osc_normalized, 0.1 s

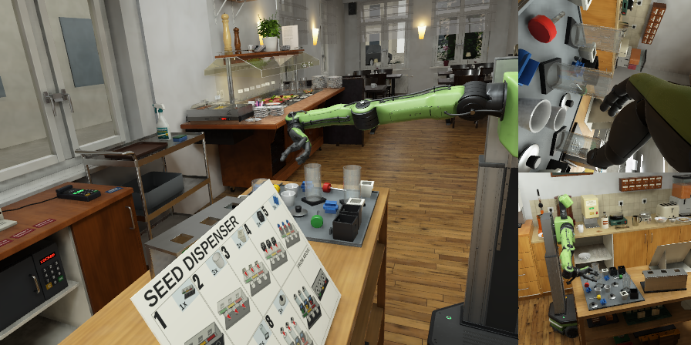R 269 -728 149, 86 -20 -47, 27 96 7, 61, tips 15 9 125, 24 85 126, 7 85 126, -10 40 66. Base. Camera 1433 -176 519, -82 -49 -30, -49 87 -8

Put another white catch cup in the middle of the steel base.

[0.005, -0.003, -0.062, -0.021, -0.003, -0.014, -0.29, 0.000, 0.000, 0.000, 0.000, 0.000, 0.000, 0.000, 0.000, 0.000, 0.000, 0.000, 0.000, 0.000, 0.000, 0.000]
